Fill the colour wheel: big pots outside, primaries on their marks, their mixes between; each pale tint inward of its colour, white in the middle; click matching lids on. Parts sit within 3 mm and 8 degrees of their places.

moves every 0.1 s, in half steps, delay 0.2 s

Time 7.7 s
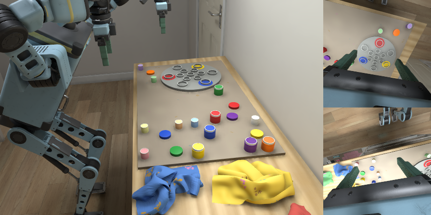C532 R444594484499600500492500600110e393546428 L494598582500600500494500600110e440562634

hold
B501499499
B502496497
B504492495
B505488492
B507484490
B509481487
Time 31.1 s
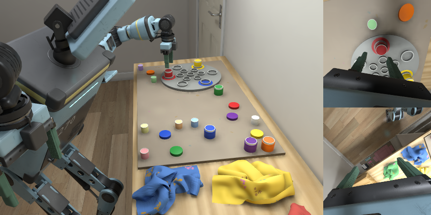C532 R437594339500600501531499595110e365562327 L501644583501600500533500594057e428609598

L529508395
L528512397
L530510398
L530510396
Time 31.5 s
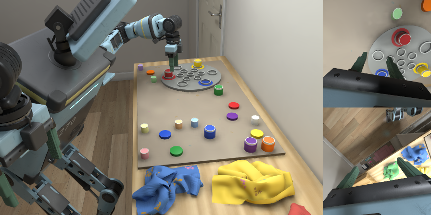C532 R437594339500600501531499595110e365562328 L507642561500600500533500594057e441604597

L530512396
L530512396
L529510395e589496455
L528510397e588490447
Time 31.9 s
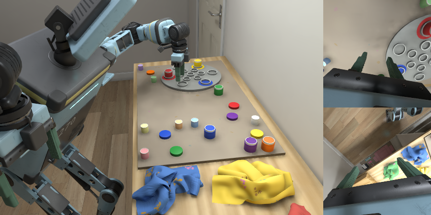C532 R437594339500600501531499595110e365562328 L514645536500600500533500594057e464605589

L530510398
L530512398
L529510395
L529510395
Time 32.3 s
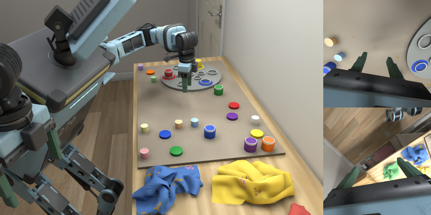C532 R437594339500600501531499595110e365562327 L520647513500600500533500594057e483604576

L530510398500500500500e565496418
L530512398
L530512396
L528512397
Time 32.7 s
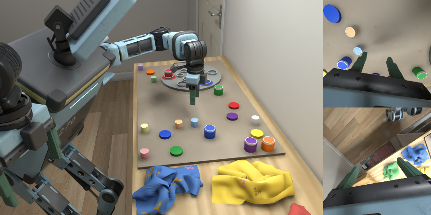C532 R437593339500600501531500595110e365561327 L527649490500600500533500595057e497603558

L526512401
L525516409e531500411
L521520431
L513518456
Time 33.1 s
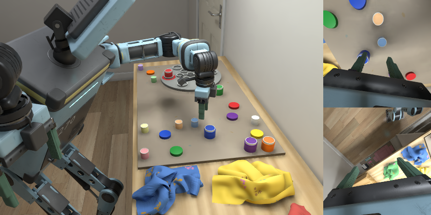C532 R437594339500600501531499595110e365561327 L533652468499600500533500594057e506605537

L506514479
L503508493
hold
L500502500
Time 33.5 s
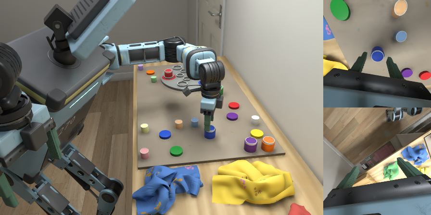C532 R437594339500600501531499595110e365561327 L535655460499600500533500594057e508606531

hold
hold
L503516503
L507534505501500498500
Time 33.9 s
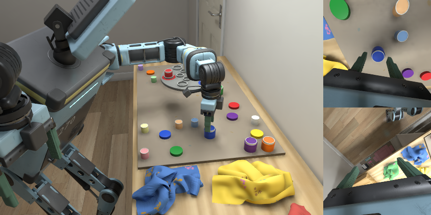C532 R437594339500600501531499595110e365561327 L535656460500600500533501594057e508606531

L505542504
L502538501
L500526500
L500512500
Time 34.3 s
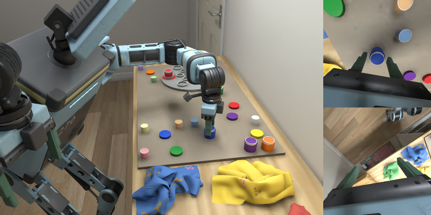C532 R437594339500600501531499595110e365562327 L536662460500600500533500595057e508609532

hold
hold
hold
L500500500500500500460
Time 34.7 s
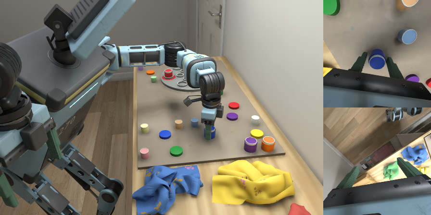C532 R437594339500600501531499595110e365562327 L536665460500600500533500595057e507611532

L500500500500500500460
L500500500500500500460
L500500500500500500490
L501490503500500500490
L502474507500500500490
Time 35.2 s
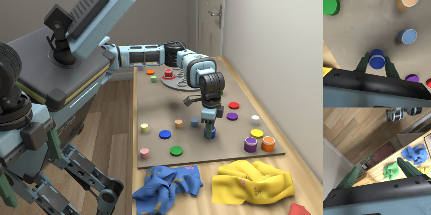C532 R437594339500600501531499595110e365561327 L536665460500600500533500595042e507611532

L503460529
L505454562e487474555
L509460587e481476570
L507476602e474488578
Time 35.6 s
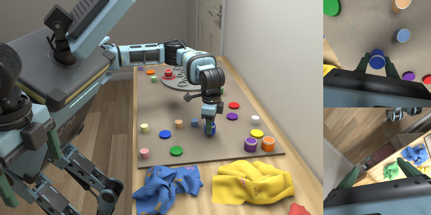C532 R437594339500600501531499595110e365562327 L537659465501600500533500594042e506607538

L507488606e466496581
L509490607e460496579
L509492607e458496574
L510494605
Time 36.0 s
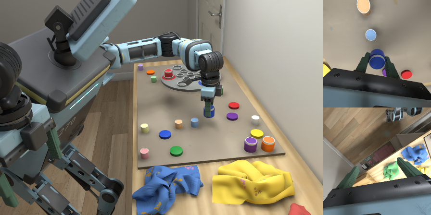C532 R437594339500600501531499595110e365562327 L539654487501600500533500594042e499605556

L509494607
L511490608
L509492607
L510492605
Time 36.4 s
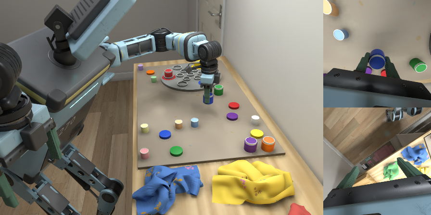C532 R437594339500600501531499595110e365562327 L541653507501600500533500594042e492605566

L509494607
L509494607
L509492607
L509492607
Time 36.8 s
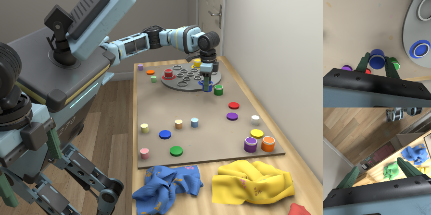C532 R437594339500600501531499595110e365562327 L543651534501600500533500594042e479605579

L510498605
L510504599
L507514580
L505524553
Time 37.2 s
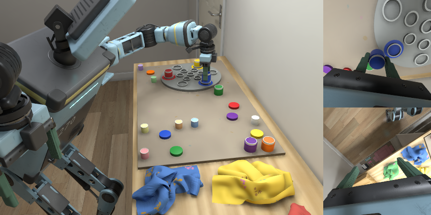C532 R437594339500600501531499595110e365562327 L545650554500600500533500594042e474605583

L502524527
L501516509
L500506500499500502500
hold
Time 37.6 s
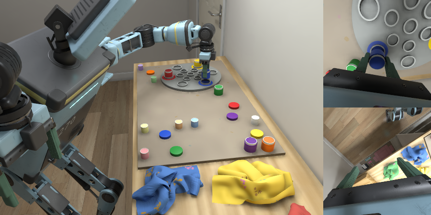C532 R437594339500600501531499595110e365562327 L546655567501600500533500594042e471606585

hold
L500500500
Le499494502
hold
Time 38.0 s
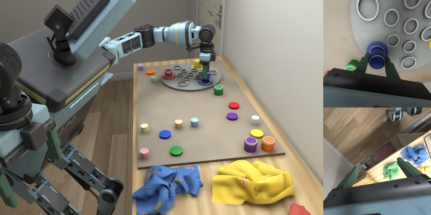C532 R437594339500600501531499595110e365562327 L546655566500600500533500594042e472606585

hold
hold
L500512500
L500524500
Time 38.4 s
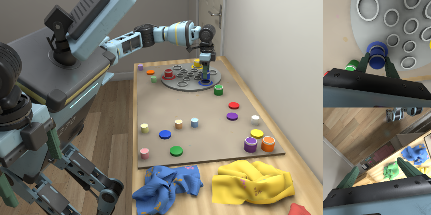C532 R437594339500600501531499595110e365562327 L546655566500600500533500594042e472605585

L499530502
L499526502
L500516500
L500508500
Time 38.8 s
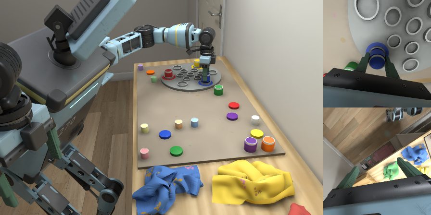C532 R437594339500600501531499595110e365562327 L546660567500600500533500594042e471607585

hold
hold
L500500500500500500515
L500498500
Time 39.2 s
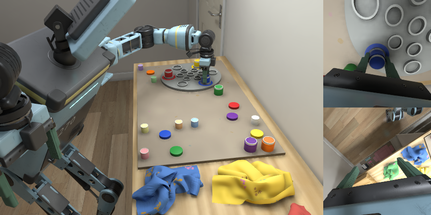C532 R437594339500600501531499595110e365562327 L546662567500600500533500594042e471607585

hold
L500496500
L501482498
L501464496
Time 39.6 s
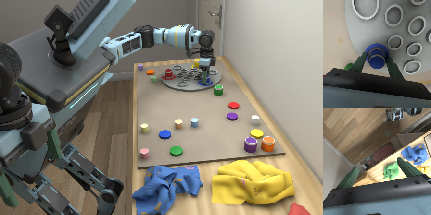C532 R437594339500600501531499595110e365562327 L546661567500600500533500595057e471607585

L507440481
L517428464
L530454441
L540492421502500501500e553492459
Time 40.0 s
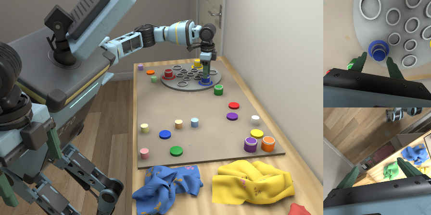C532 R437594340500600501531499595110e365562327 L548650563500600500533500594057e474605583

L542520416e552494456
L538532425e545504457
L527534448
L514528469
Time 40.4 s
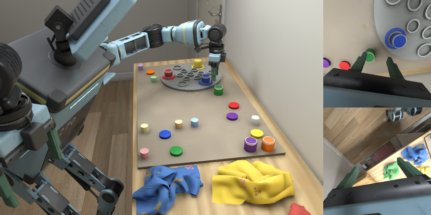C532 R437594339500600501531499595110e365562327 L555651548500600501533500594057e483604576

L506520485
L502510494
hold
hold
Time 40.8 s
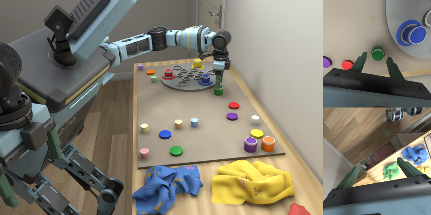C532 R437594339500600501531499595110e365562327 L558656541500600501533500595057e488606571

hold
hold
L501516503
L502532505499500497500
L502540505
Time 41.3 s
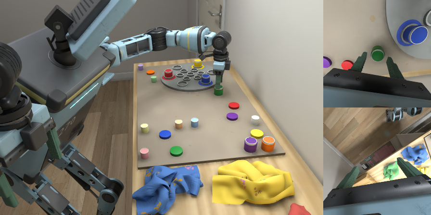C532 R437594339500600501531499595110e365562327 L558657541500600500533500594057e488606571

L501536503
L500522500
L500510500
hold
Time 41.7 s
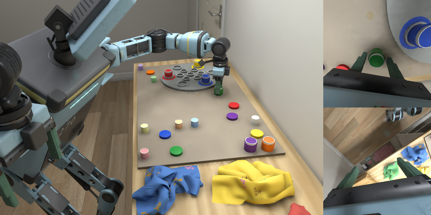C532 R437594339500600501531499595110e365562327 L559664542501600500533500594057e487608572

hold
L500500500
hold
L500500500500500500460
L500500500500500500460
L500500500500500500460
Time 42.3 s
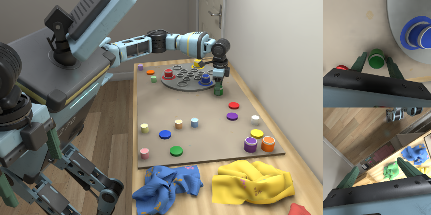C532 R437594339500600501531499595110e365562327 L559665542501600500533500594057e487609572

L500500500500500500490
L500498500500500500490
L500482500500500500490
L500460504
L499434519
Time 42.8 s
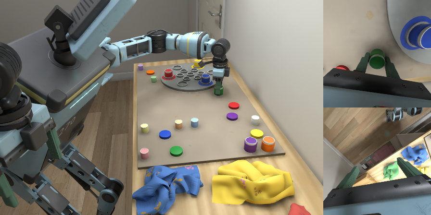C532 R437594339500600501531499595110e365562327 L559665542501600500533500594043e487609572

L500420539
L500430566e491474512
L501456591501500503500e486478514
L499480605
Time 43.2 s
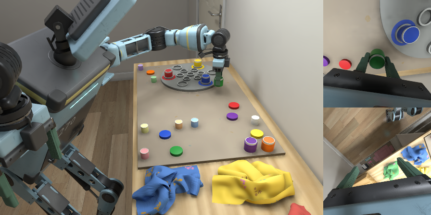C532 R437594339500600501531499595110e365562327 L559652547501600500533500594042e486605573

L500494608
L500500610
L499506607
L500518599
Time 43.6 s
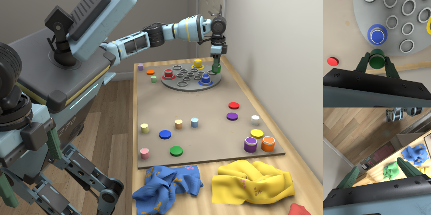C532 R437594339500600501531499595110e365562327 L559646571500600500533500594042e483603576

L500530588
L501536558
L502536529
L501526509
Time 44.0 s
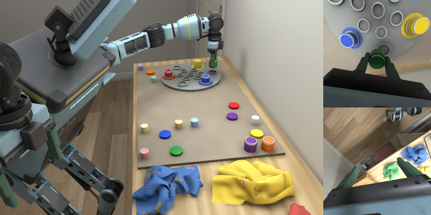C532 R437594339500600501531499595110e365562327 L558651591500600500533500594042e484604575

L501512503500498500500
L500504500
hold
hold
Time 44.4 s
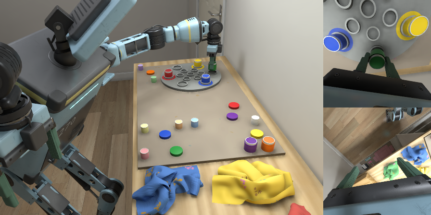C532 R437594339500600501531499595110e365562327 L559656594500600500532500595042e484605575

hold
L500510500
L503522499
L503528499
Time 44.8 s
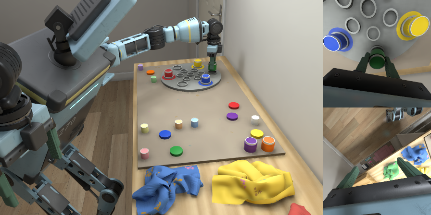C532 R437594339500600501531499595110e365562327 L559656593500600500532500595042e484606575

L500524500
L500516500
L500506500
hold
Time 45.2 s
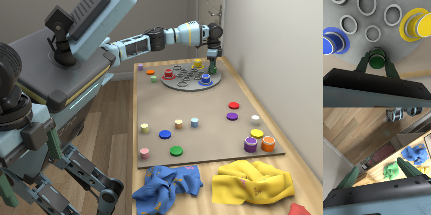C532 R437594339500600501531499595110e365562327 L559662594500600500532500595043e484608574

hold
L500502500500500500514
L500500500
L500498500
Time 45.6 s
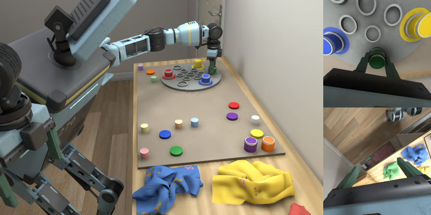C532 R437594339500600501531499595110e365562327 L559662594500600500532500595044e484608575

L500494500
L501480498
L500460494e497478501
L503434477499500497500
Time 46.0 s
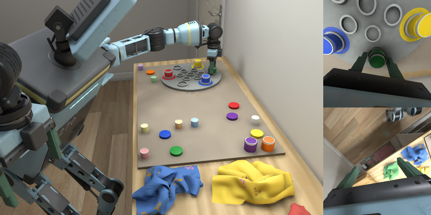C532 R437594339500600501531499595110e365562327 L559661593500600500532500595056e484608575

L502420456
L505438427499500497500
L509466402499500497500
L508490392499500497500
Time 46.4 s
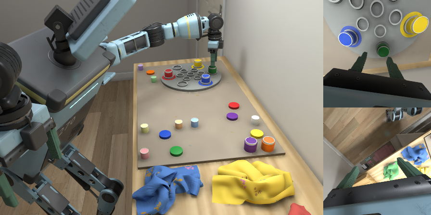C532 R437594339500600501531499595110e365562327 L560646584502600499532500595056e483602576

L507504389499502497500
L507508389497500497500e513498490
L508508387497500497500
L508506387
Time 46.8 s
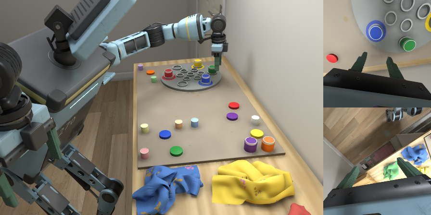C532 R437594339500600501531499595110e365562327 L561645560504600499532500595056e484603575

L506508388499500497500
L507506389497500497500
L507506389497500497500
L507506389499500497500e532498457
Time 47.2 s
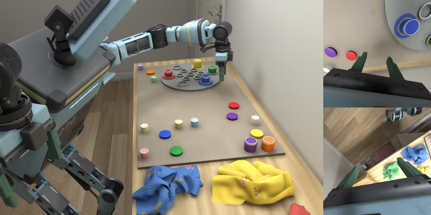C532 R437594339500600501531499595110e365562327 L563646539506600498532500595056e488603570

L507506389500500496500e534498451
L507506389e534498447
L507508389497500497500
L507506389497500497500
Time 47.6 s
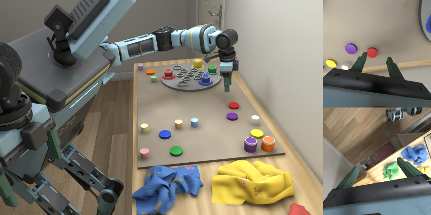C532 R437594339500600501531499595110e365562327 L564648511509600497532500595056e498603558

L507504389
L507508389500500496500
L507508389e528496419
L507506389500502496500e522494416
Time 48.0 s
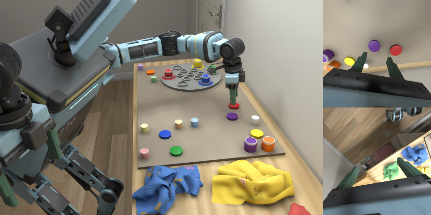C532 R437594339500600501531499595110e365562328 L566649487511599496532500595056e505604542

L507504389498502495500e520498411
L507508389e513502406
L509508390497500497500e510500399
L509508392500500496500
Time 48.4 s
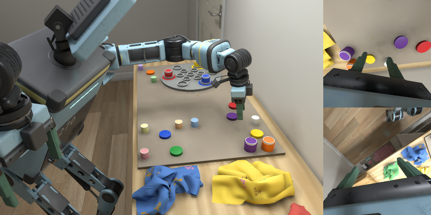C532 R437594339500600501531499595110e365562327 L567651463514599495533500595056e509603523

L506510399500500496500
L503516422
L505518450
L503514475
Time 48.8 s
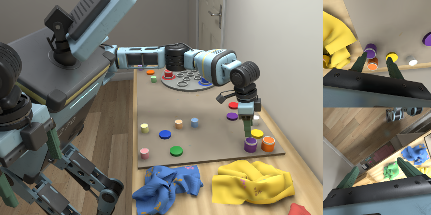C532 R437594339500600501531499595110e365562327 L568653443515599495533500595056e509604505

L501510492
L501504498
hold
hold
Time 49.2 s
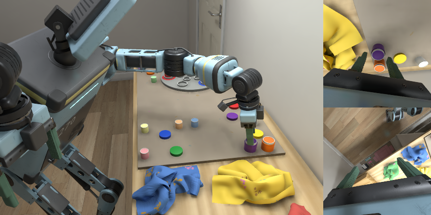C532 R437594339500600501531499595110e365562327 L569656438516599495532500595056e508605497

hold
L503516503499500497500
L505532504
L506540502
L504536501
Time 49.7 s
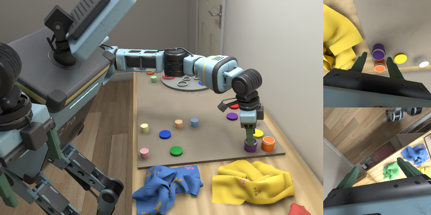C532 R437594339500600501531499595110e365562327 L569657438517598494533500595056e508606497

L500526500
L500512500
L500504500
hold
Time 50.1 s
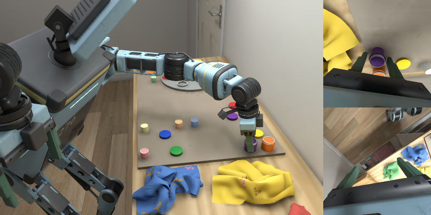C532 R437594339500600501531499595110e365562327 L570665438517598494533500595056e508610497

hold
hold
L500498500500498500460
L500498500500498500460
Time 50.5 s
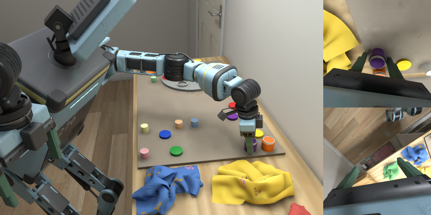C532 R437594339500600501531499595110e365562327 L570665438517598494533500595056e507610497

L500500500500500500460
L500500500500500500490
L499490502500500500490
L497474507500500500490
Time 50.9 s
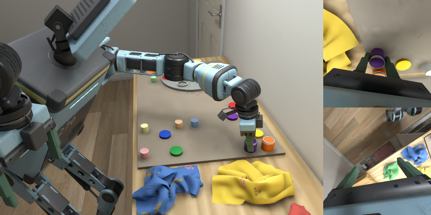C532 R437594339500600501531499595110e365562327 L570665438517598494532500595043e507610497

L486462529e507476552
L473458562e512476595
L464466587e506484621
L457484599e498496626
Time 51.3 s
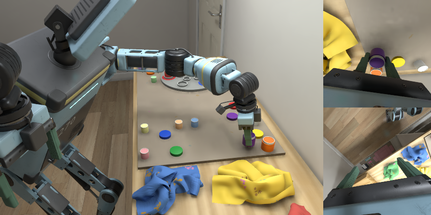C532 R437594339500600501531499595110e365562327 L567658445518598494532500595043e509606508

L456494601e489500620
L455498603e480502615
L455498603e471500611
L455498603
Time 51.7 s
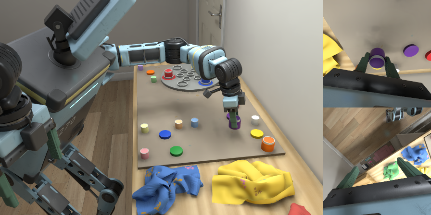C532 R437594339500600501531499595110e365562327 L559655464518598494532500595043e508606529

L455498603
L455498603
L456498601499500502500
L456498601
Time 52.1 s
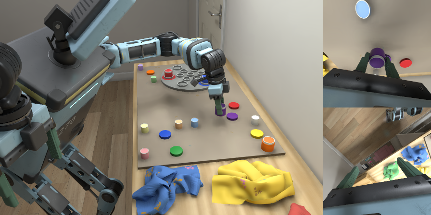C532 R437594339500600501531499595110e365562327 L549655486518598494532500595043e501606552

L456498601
L456498601501500503500
L458498602
L458496602
